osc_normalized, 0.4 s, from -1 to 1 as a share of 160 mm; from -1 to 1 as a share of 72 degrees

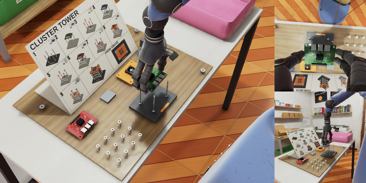R 559 -40 150, -1 2 -100, -33 94 2, 96, tips 0 -61 177, 15 57 178, -15 57 178. Camera -79 463 1088, 51 -35 -78, -57 -82 0

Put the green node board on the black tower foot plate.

[-0.074, -0.019, -0.068, -0.016, -0.002, -0.006, -0.07, 0.000, 0.000, 0.000, 0.000, 0.000, 0.000, 0.000, 0.000, 0.000]
